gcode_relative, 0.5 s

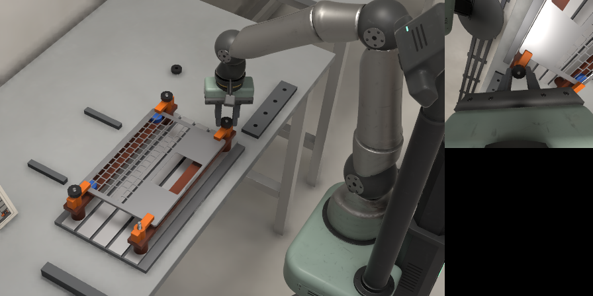R 405 8 102, 0 0 -100, 81 58 0, 28. Base. Camera -190 1128 1349, 32 -60 -73, -85 -52 5

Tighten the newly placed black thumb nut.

G91 G1 X-0.4 Y0.0 Z-0.1 A0.0 B0.0 C-63.3 S22.4
